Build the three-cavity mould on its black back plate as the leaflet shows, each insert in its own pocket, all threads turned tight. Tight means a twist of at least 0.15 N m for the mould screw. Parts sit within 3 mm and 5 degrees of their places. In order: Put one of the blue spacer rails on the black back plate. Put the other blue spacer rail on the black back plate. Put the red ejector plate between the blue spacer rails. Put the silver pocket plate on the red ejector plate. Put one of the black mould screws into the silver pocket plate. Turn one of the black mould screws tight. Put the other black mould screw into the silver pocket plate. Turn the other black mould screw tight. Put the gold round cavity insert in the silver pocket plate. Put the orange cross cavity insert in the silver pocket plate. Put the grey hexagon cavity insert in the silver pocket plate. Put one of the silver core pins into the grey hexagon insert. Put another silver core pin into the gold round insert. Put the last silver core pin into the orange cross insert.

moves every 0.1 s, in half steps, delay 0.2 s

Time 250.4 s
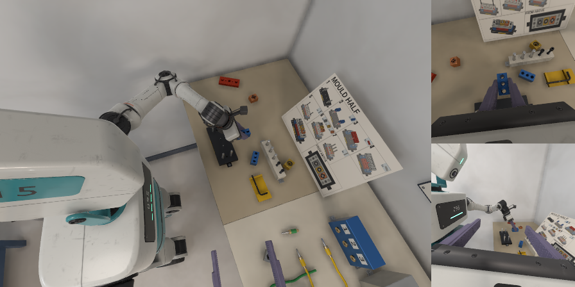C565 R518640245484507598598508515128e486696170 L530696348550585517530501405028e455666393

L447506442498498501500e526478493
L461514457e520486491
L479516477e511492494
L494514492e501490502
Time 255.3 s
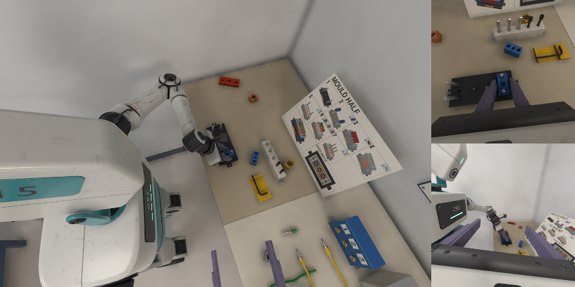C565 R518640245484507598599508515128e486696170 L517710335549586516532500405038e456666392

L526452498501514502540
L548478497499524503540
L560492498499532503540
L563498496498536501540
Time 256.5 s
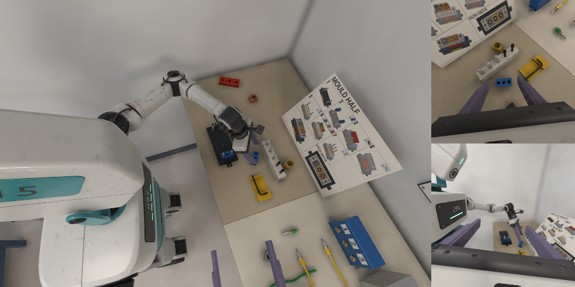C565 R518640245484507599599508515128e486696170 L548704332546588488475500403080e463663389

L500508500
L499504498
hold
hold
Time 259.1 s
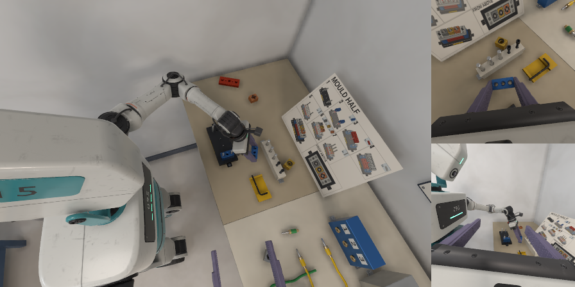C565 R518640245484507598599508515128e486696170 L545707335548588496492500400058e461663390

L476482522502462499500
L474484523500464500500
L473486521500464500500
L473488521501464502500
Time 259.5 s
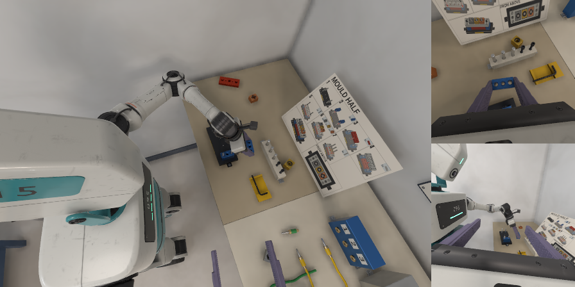C565 R518640245484507598599508515128e486696170 L538702340547587511524500403058e462662390

L475490520501464502500
L473492521500464500500e512486493
L473492521502462499500e512470501
L474492523500462500500e509460504
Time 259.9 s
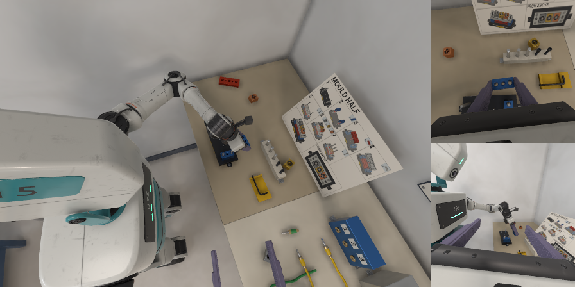C565 R518640245484507598599508515128e486696170 L533700344543588522547500411058e464661389

L475492520500464500500e510460502
L473494521501464502500e508462502
L473494521500464500500e505464502
L473494521500464500500e504462503
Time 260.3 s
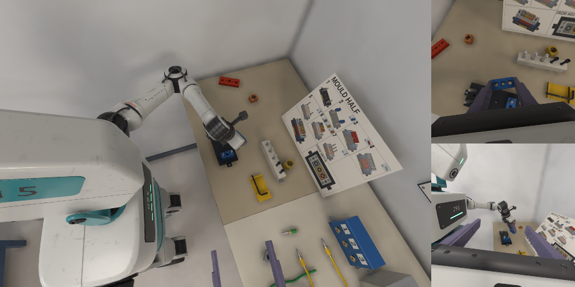C565 R518640245484507598599508515128e486696170 L527698350534587535572500431058e466652390

L473496521500464500500e504462500
L476496522501462502500e506460499
Re500498500 L474496523501462502500e504458498
L473496521500464500500e498462501
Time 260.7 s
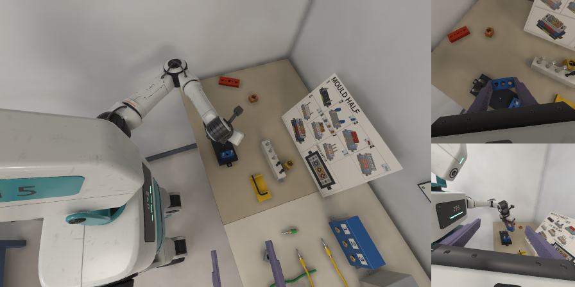C565 R518640245484507598599508515128e485696170 L521697355522587543589500454058e467644390

L473496521500464500500e499464498
L475498520500462500500e497460499
L475498520500464500500e498464496
L475498520500464500500e495464498
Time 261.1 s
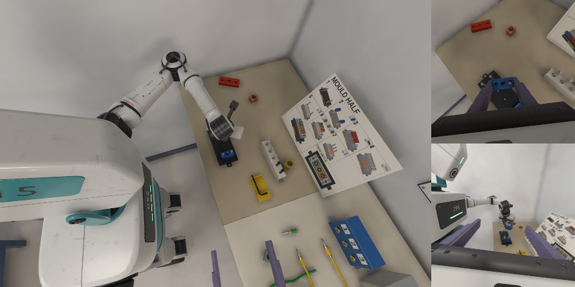C565 R518640245484507598599508515128e486696170 L515697360509587548598500481058e466635390

L473500521500464500500e491464500
L473500521500464500500e492464498
L473500521500462500500e490466498
L475502520500464500500e492470498
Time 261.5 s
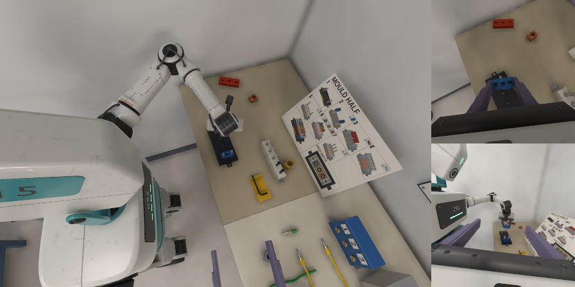C565 R518640245484507598599508515128e486696170 L509697365496587549600500509058e465627390

L480506518500472500500e493484499
L486510512500480500500
L492512506
L496512502500496500500
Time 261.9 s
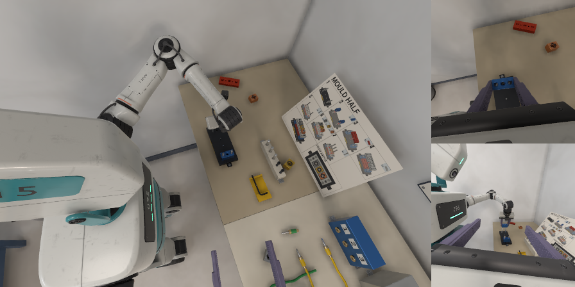C565 R518640245484507598599508515128e486696170 L505698368486588546596500529058e463624390

L500508500
hold
hold
hold
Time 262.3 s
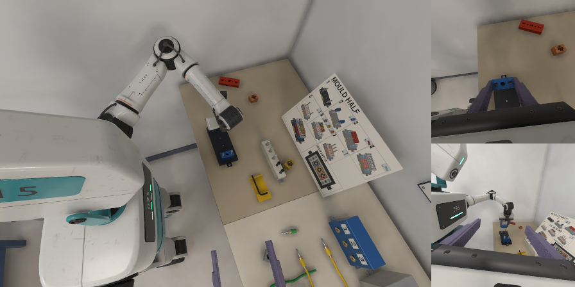C565 R518640245484507598599508515128e486696170 L504700369485588546595500533058e463625390

L499502498500502500500
L499508498
L500510500
L500510500
L500510500
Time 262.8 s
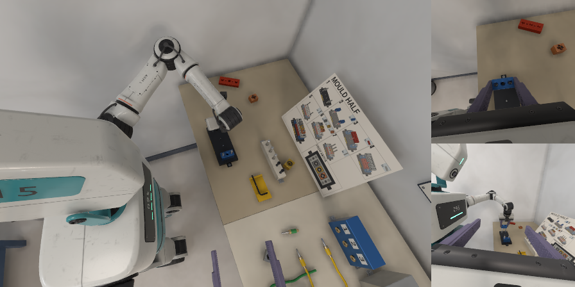C565 R518640245484507598599508515128e486696170 L504701369485588546595500532058e463625390

L500512500
L500510500
L500510500
L500510500
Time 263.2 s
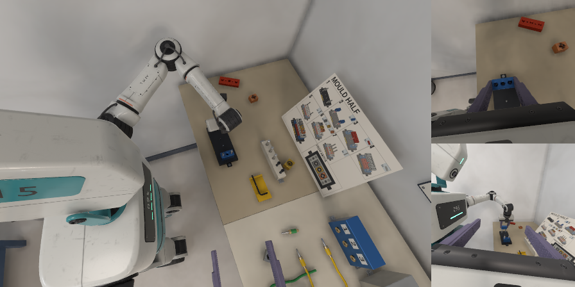C565 R518640245484507598599508515128e486696170 L504704369485588546595499532058e464626390

L500512500
L500512500
L500510500
L498510501
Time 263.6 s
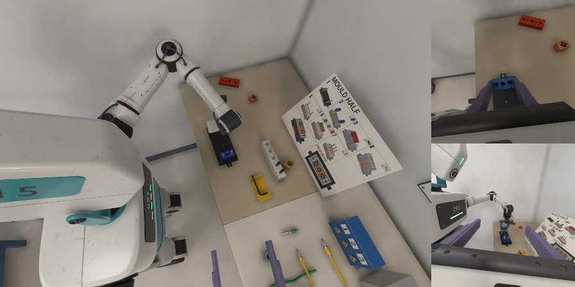C565 R518640245484507598599508515128e486696170 L504706369485588546595500532058e464628390

L498510501
L500510500
L500512500
L500512500
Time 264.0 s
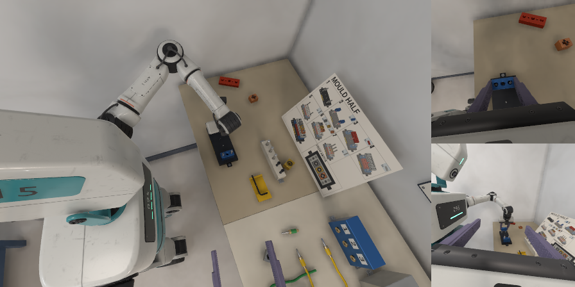C565 R518640245484507598599508515128e486696170 L505709369485588546595500532058e465629390

L498510501
L498510501
L498510501
L498512501
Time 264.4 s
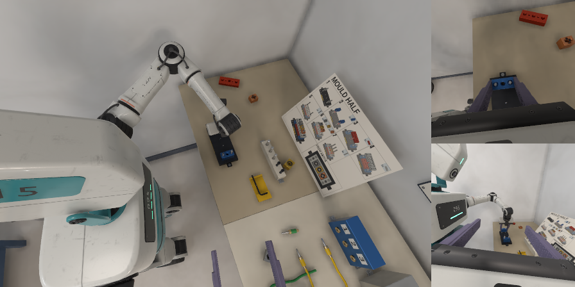C565 R518640245484507598599508515128e486696170 L504711369485588546595499532058e465630390

L498512501
L498510501
L498510501
L498512501
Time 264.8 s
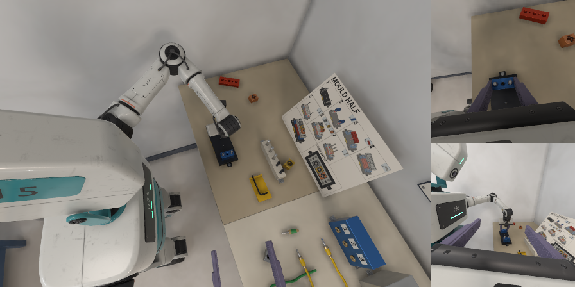C565 R518640245484507598599508515128e486696170 L505714369485588546595499532058e465631390

L498510501
L500500500
hold
hold
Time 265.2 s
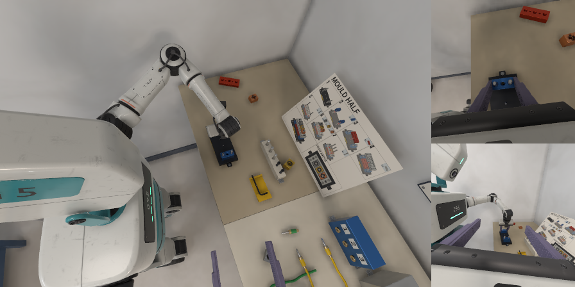C565 R518640245484507599599508515128e486696170 L505714369485587546595499532058e466631389

hold
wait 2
L498500501500500500510
L498500501500500500509
hold
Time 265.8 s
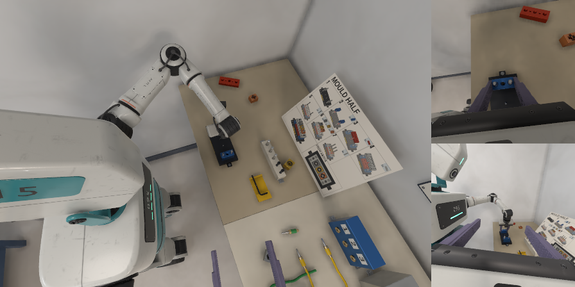C565 R518640245484507598599508515128e486696170 L504714369485588546595499532058e466631390

hold
hold
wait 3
L500486500
L502472499
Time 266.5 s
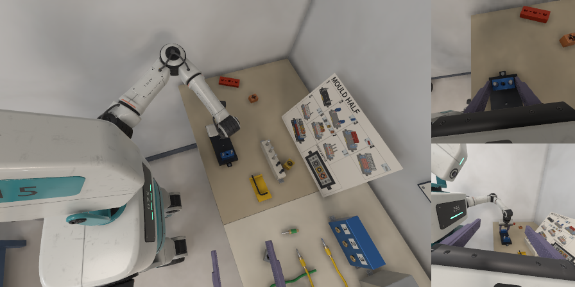C565 R518640245484507598599508515128e486696170 L504714369485588546595499532067e466631390

L500454500
L500440500
L500436500
L500442500e493464495
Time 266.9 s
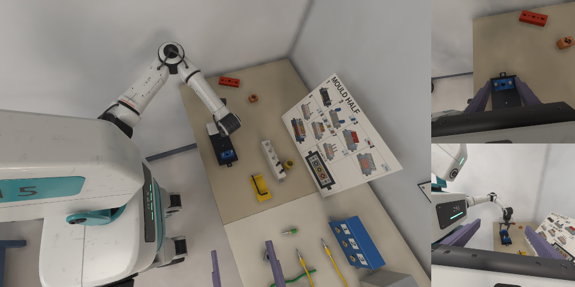C565 R518640245484507598599508515128e486696170 L504707369485588546595499532067e464628390

L500458500501500502500e494464494
L500474500e497476495
Le500488496
L500498500
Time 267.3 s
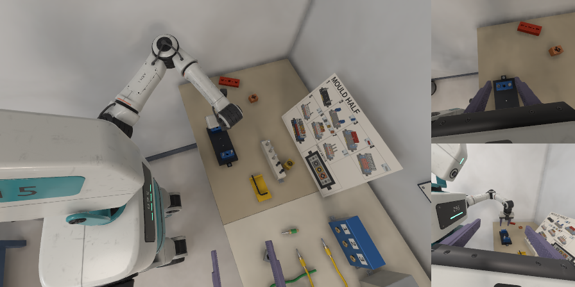C565 R518640245484507598599508515128e486696170 L504695369485588546595500531067e462621389

hold
hold
R500490500498500496500 L509490495504504498500
R502480499495498491500 L518476488507508496500
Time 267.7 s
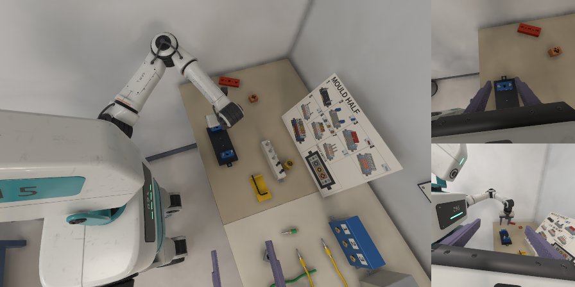C565 R518640245484507598599508515128e486696170 L505695369485587546595500531067e462620389

R503468496492498486500 L528460480512514493500e521462471
R503458496492498484500 L537448476516518492500e523446458
R504454498491498482500 L538436466519522492500e525436446
R504458498491498482500 L536430456523526492500e523428433
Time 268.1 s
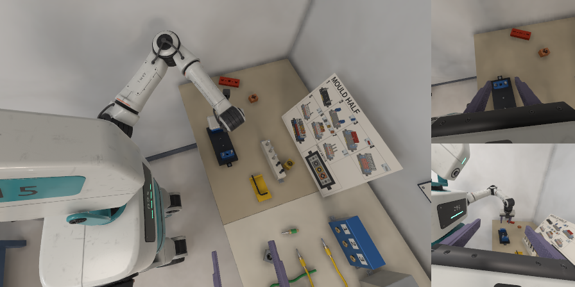C565 R519633245484514598599500516128e493689168 L510687365494584555597493522067e466613383

R504466498492500486500 L525428448526526493500e518420423
R501478497495500491500 L510432442525526496500e510428422
R499488498 L488444439522526504500e502428415
L463460436522522511500e492426404
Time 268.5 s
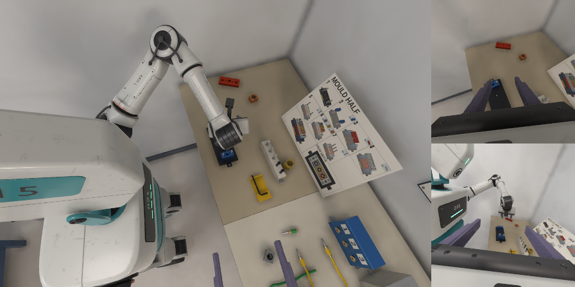C565 R519625244485522596598490518128e500679167 L515670352512571570599486497067e470597367

R500500500 L436488444516514517500e489440411
L413514456508504523500e490464435
R501500502 L401530467499496528500e493476454
L398538475494490528500e496484466
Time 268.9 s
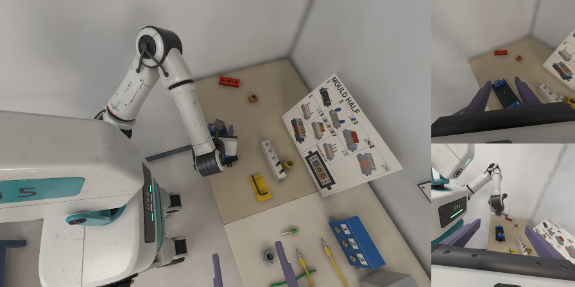C565 R519625244485522596598490518128e500679167 L502668341511564576599499487067e468584348

L408538481492488523500e501496486
L422532485492486518500
L442524488492488515500
L461516491494492510500
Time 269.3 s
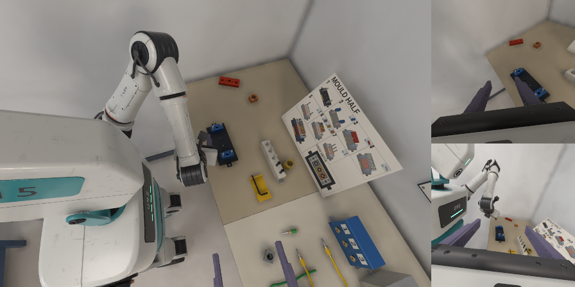C565 R519625244485521596598490518128e500679167 L481676337492568573599516495067e468582343

L482508496497496506500
L495502498
hold
hold
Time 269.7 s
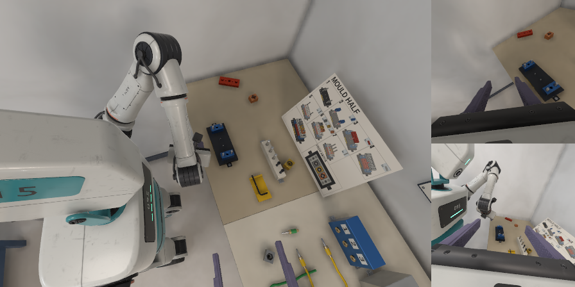C565 R519625244485521596598490518128e500679167 L477677336488569572598520497067e469583344

hold
B500500504
B500500512
B500500521
B500500529
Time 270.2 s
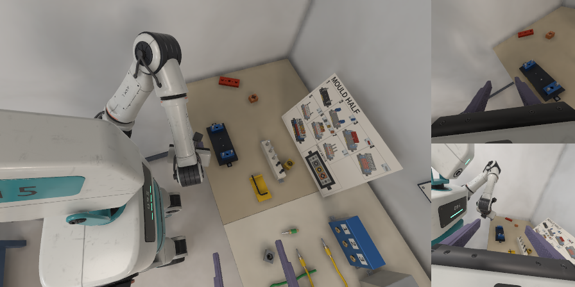C565 R520625246483521596598490519128e501679168 L476677337487569571598520499067e468583345

R501500502 B500500537
L498500501 B500500544
B500500551
B500500557
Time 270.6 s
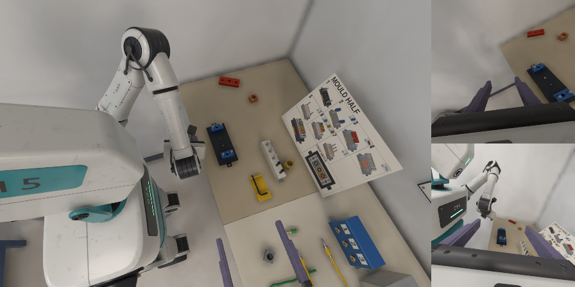C565 R521625257473521594595490530128e512679178 L468677343479569570597520510067e459583349

R498500501 B500500563
B500500568
B500500572
R501500502500498500500 B500500576
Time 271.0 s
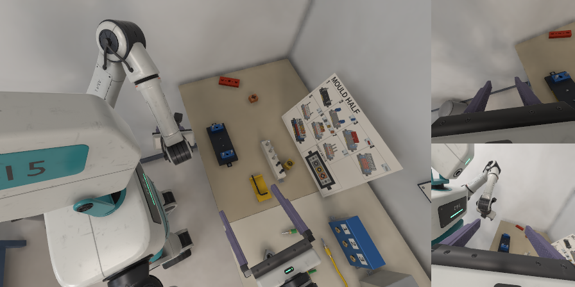C565 R521625276455521587587490548128e527679197 L452677350466569564594520528067e442583355

L498500501 B500500579
B500500580
B500500580
B500500580
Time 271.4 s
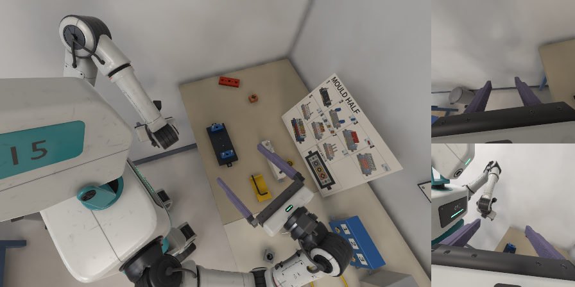C565 R515625300435522573573490568128e540679224 L430677355452569554584520550067e420583358

L500500500500498500500 B500500579
B500500578
L500500500500500500500 B500500575
B500500571
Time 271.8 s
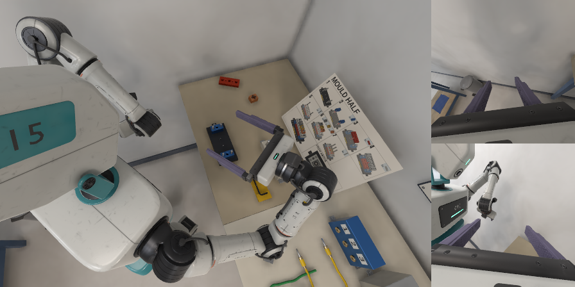C565 R504625322419522555554490584128e546678255 L408677355440569540569520569067e397583355

B500500566
L502500499 B500500561
B500500555
R501500497500502500500 B500500549
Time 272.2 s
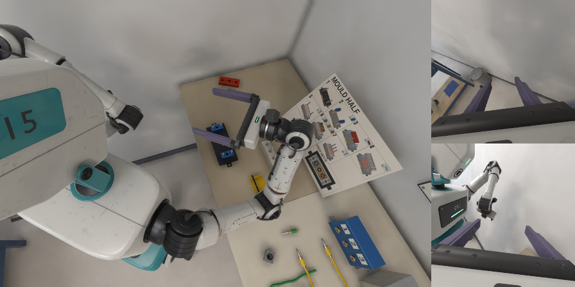C565 R489625339409522535534490594128e546678281 L388677349432569526552520583067e379583348

B500500542
B500500534
B500500526
L501500502 B500500518
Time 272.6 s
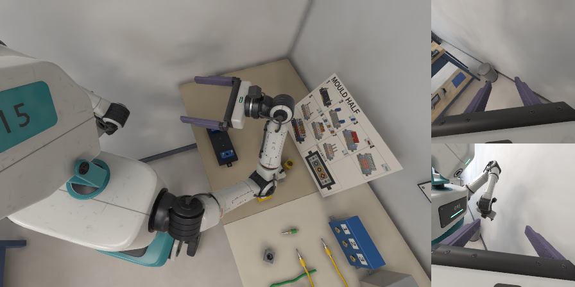C565 R480625346406522525524490597128e543679297 L379677345430569518543520588067e369583341

R502500499 L503500501 B500500509
B503500502
B513500499
B528500499
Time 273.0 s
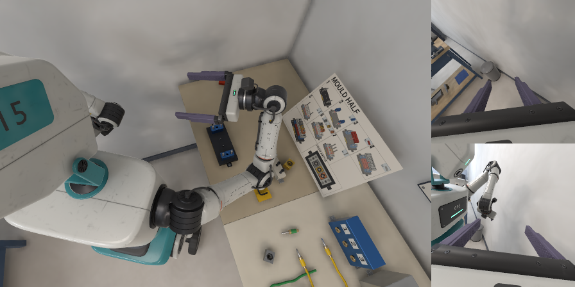C565 R478625348405522522520490597128e542679301 L377677344429569516539520590067e367583340

B541500500
B551500500
B557500499
B559500499
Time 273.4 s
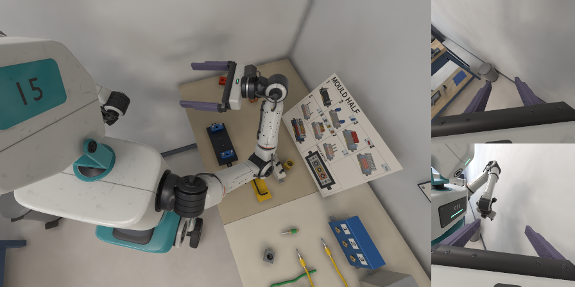C565 R481625364405522522521490597128e545679317 L380677360429569516540520590067e370583356

B556500499
B550500499
B540500499
B528500499
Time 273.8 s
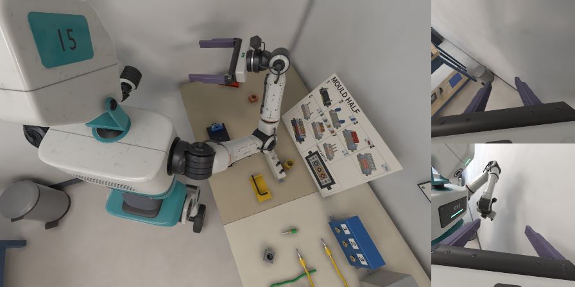C565 R487625391405522523521490597128e550679341 L386677387429569516540520589067e375583381

B514500500
R500498496
hold
hold
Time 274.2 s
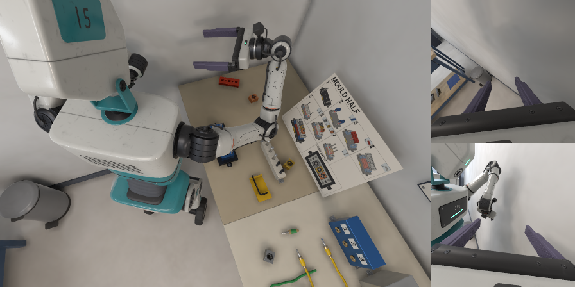C565 R488625396405522522521490597128e552679349 L387677393429569516540520589067e377584389

hold
hold
hold
R501500502
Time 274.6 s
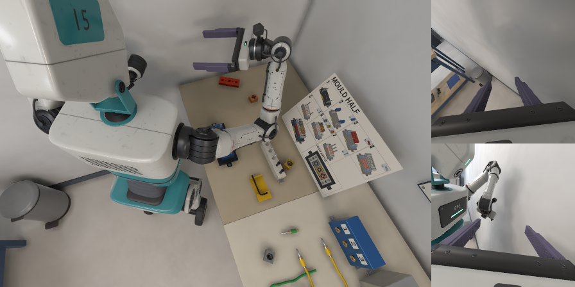C565 R488625396405522523521490597128e552679348 L387677392429569516540520589067e377583388

R508506511499500494500
R515514524496500488500
R524522537495500482500
R533534548493502474500e517452511
R539546561490502469500e530434500
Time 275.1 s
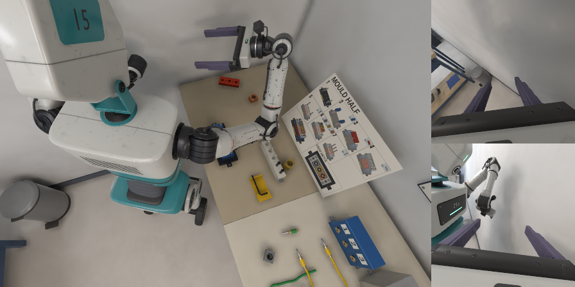C565 R490627399406528522520491598128e553674350 L387677392429569516540520589067e377583388

R546556569488502465500e530424497
R549566571490502464500e517434507
R548574569490504464500e508442514
R546582569490504464500e502446517
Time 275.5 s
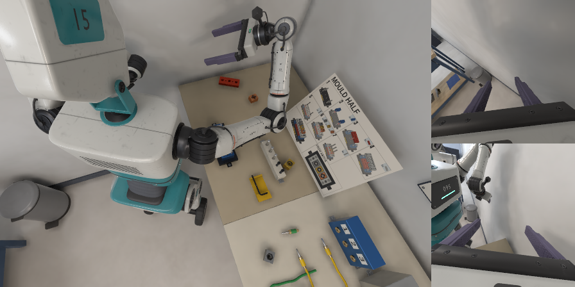C565 R501640415417553518518494598128e558659352 L387677392429569516540520589067e377583388

R544584565490502464500e494456519
R542588562491502466500e486470525
R538594559493502470460e481488528
R533598553494502472460
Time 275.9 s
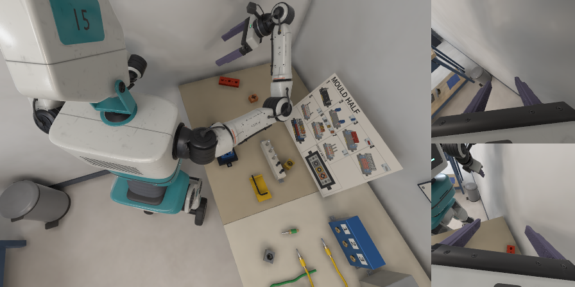C565 R510656427432572514518498598128e556650357 L387677392429569516540520589067e377583388

R530600548495502473460
R524602541495502478460
R520606533497502481470
R514608526499502485500
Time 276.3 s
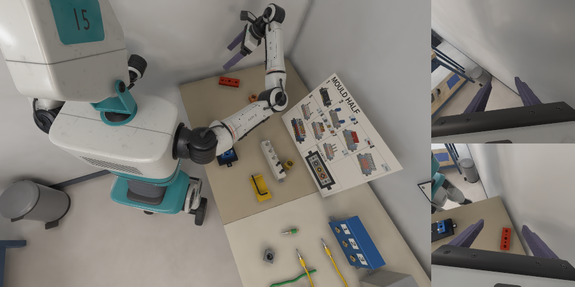C565 R517678438448585510519500598088e551651363 L387677392429569516540520589067e377583388

R510606519499502489500
R507588512
R503566505501500497500
R501540502
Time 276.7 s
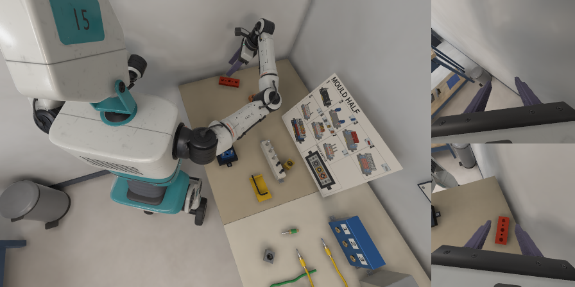C565 R520701443456589508519500598068e549658364 L387677392429569516540520589067e377583388

R500520500
R500508500
hold
hold
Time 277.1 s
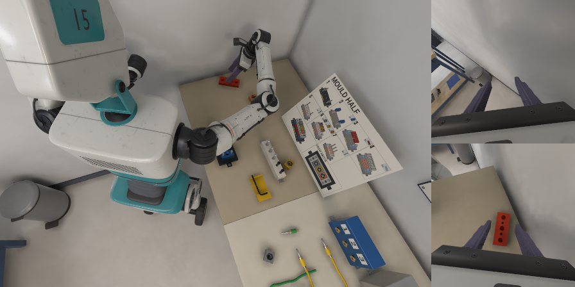C565 R521709444456590509519500598068e549660364 L387677392429569516540520589067e377583388

hold
R500514500
R500526500
R502532499498500501500
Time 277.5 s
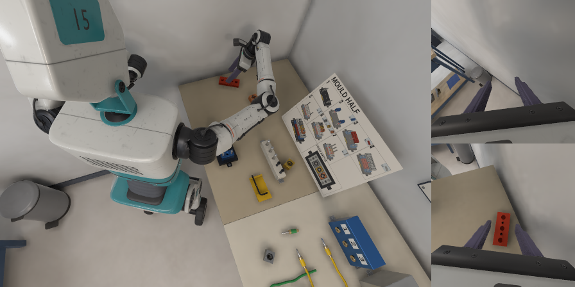C565 R521711444457590509519500598068e549661363 L387677392429569516540520589067e377583388

R502530499
R500532500
R500532500499500498465
R500522500
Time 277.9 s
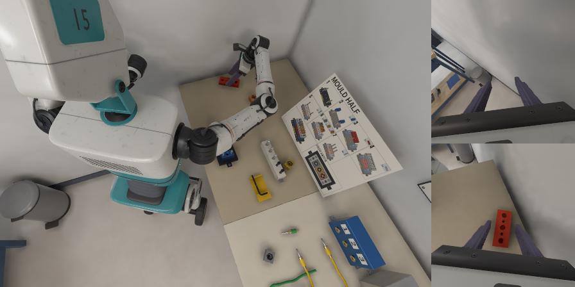C565 R521718443456590508519501598068e548664363 L387677392429569516540520589067e377583388

R498510501
hold
hold
hold
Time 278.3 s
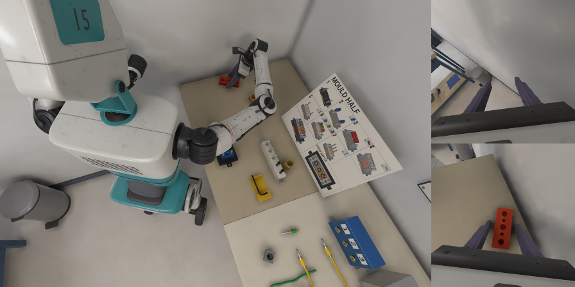C565 R521720444457590508519501598068e548665363 L387677392429569516540520589067e377583388

hold
hold
hold
R500486500
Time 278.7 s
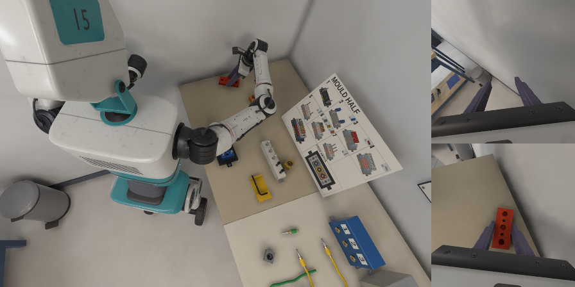C565 R521720444457590508519501598046e548665363 L387677392429569516540520589067e377583388

R500468500
R496444497500502500500
R494428492500506500500
R487418480500512500500
